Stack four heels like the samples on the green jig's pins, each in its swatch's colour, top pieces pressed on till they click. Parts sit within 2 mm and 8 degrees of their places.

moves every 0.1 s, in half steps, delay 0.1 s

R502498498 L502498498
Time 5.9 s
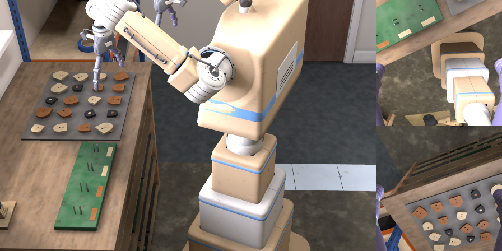C537 R471723682500600500456500410126t500426646i500574647e520643706 L428724614500600500544500590126t500575646i500426647e448643562

B500499502
B500498506
R504498500 L504498500 B499497512
B498495519
B498492526
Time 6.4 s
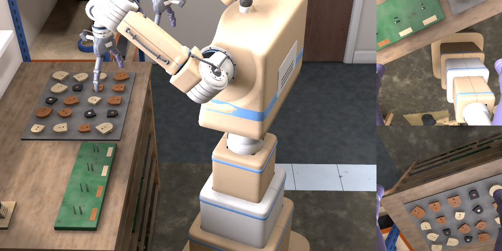C537 R470723681500600500458500409126t500426646i500574647e518644707 L429724612500600500542500591126t500575646i500426647e449643561

B498490532
B497489538
B497487544
B497485549
B496484553
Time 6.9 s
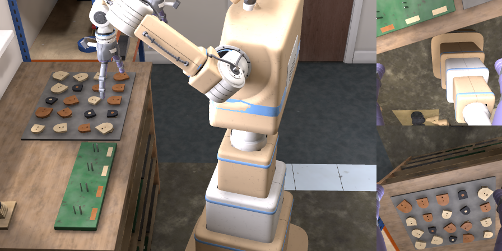C537 R464723676500600500471500404126t500426646i500574647e509644708 L433724601500600500529500596126t500575646i500426647e459643554

B496482560
B496480564
B496479569
B495478572
B495477577
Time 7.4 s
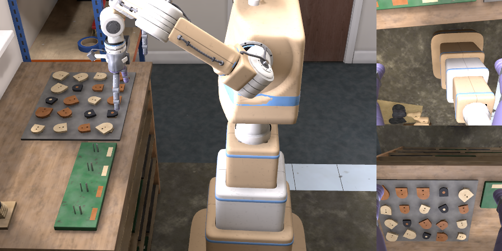C537 R456723665500600500493500400126t500426646i500574647e493644707 L442724586500600500506500600126t500575646i500426647e478643546

B495476579
B496475583
B496475583
B495475585
B495474587
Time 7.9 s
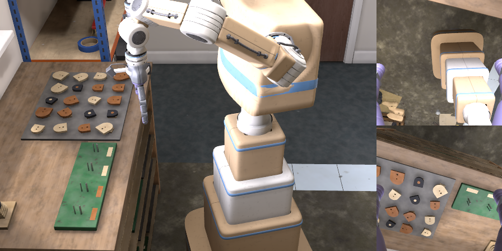C537 R449723649500600500523500403126t500426646i500574647e472644700 L459724569500600500477500597126t500575646i500426647e504643542

B495473588
B495473587
B495474588
B495474587
B495474586
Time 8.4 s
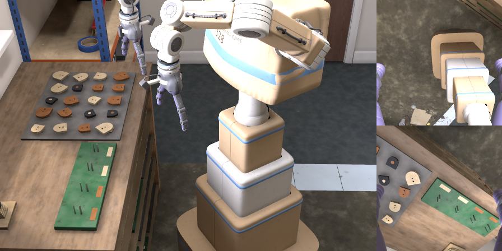C537 R447723630500600500553500415126t500426646i500574647e453644686 L482724557500600500447500585126t500575646i500426647e533643546

B495475582
B495476580
B495476580
B495477575
B496478572
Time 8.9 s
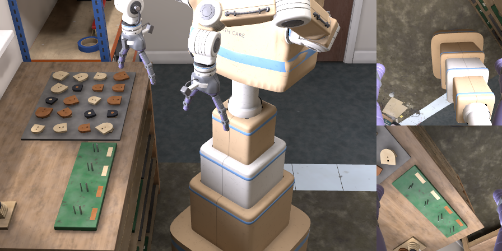C537 R451723613500600500576500435126t500426646i500574647e440644667 L506724554500600500424500565126t500575646i500426647e559643559

B496480567
B496480564
B496482558
B496484555
B497486549
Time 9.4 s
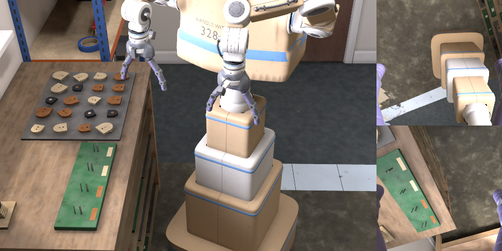C537 R457723600500600500589500454126t500426646i500574647e434644650 L525724556500600500411500545126t500575646i500426647e575643574

B497487542
B497488538
B498490531
B499493525
B499495518
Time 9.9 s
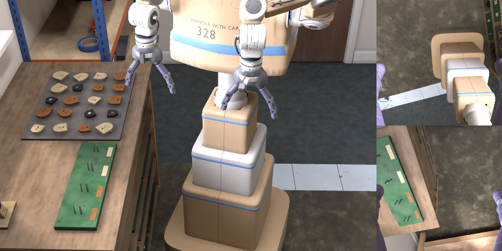C537 R462723594500600500595500467126t500426646i500574647e432644639 L535724560500600500405500532126t500575646i500426647e584643585

B499496512
B499498506
hold
hold
hold
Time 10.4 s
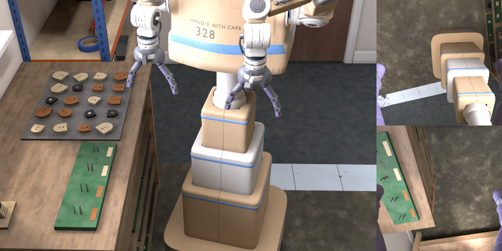C537 R464723593500600500596500470126t500426646i500574647e432644636 L538724561500600500404500529126t500575646i500426647e586643588

hold
hold
R491508515t500503500i500497500e490500507
R478520528t500512500i500488500e475500516
R459538547500502500500e450510524
R442554562t500510500i500489500e428524529
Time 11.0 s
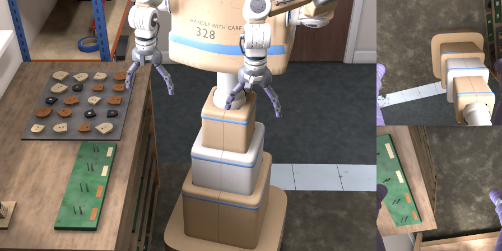C537 R462725595500600500595500470123t500430646i500569647e429643638 L538724561500600500404500529126t500575646i500426647e586643588

R431566575500504500500t500507499i500490499e417536538
R426568580500508500500t500506500i500489500
R424570582500508500500t500506500i500489500
R426572582502508500500t500506500i500488500
R428572582502508500500t500507500i500489500
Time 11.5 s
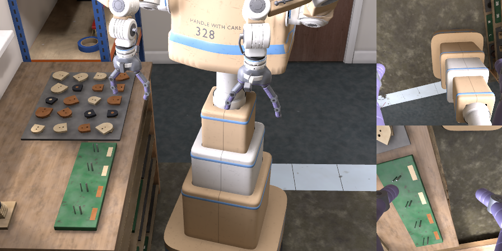C537 R442745616500600499594500465090t500444646i500550647e408653650 L538724561500600500404500529126t500575646i500426647e586643588

R428570582500508502500t500507500i500495500
R426570582500506502500t500508500i500496500
R426568582500506502500t500508500
R426564582500508502500t500501500i500492499
R424558584500508502500t500513499i500472495
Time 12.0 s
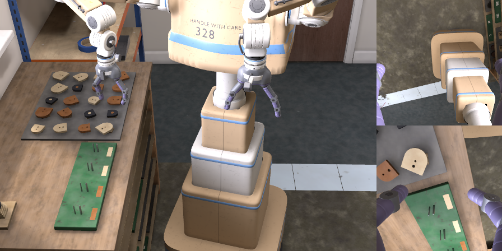C537 R422764637500600500591500459070t500456646i500542647e391671671 L537724561500600500404500529126t500575646i500426647e586643588

R420548584500508502500t500501500i500498500
R418540588500508502500t500502500i500507501
R415528593500508502500e524568633 Le492502499
R411518595500508502500t500499500e535538620
R407506597500508504500e537502600
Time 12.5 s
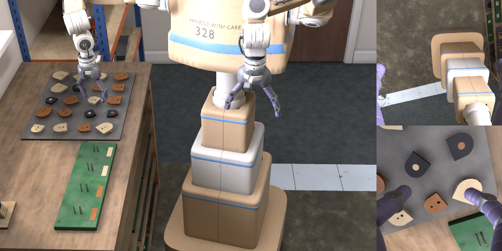C537 R403776658501600499588498453063t500459646i500538647e391692707 L537724561500600500404500529126t500575646i500426647e586643588

R407500595500508504500e534482578
R407494595500508502500e530466558 Le496502500
R407494595500508502500e525452538
R409494593500506504500e516448523
R408494589500506504500e507462508
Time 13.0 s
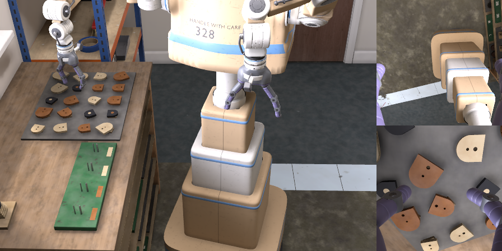C537 R376777687501600500585499447066t500459646i500541647e400687728 L538724561500600500404500529126t500575646i500426647e586644588

R414494583
R420496578498504502500
R440496559
R462496535
R483496515
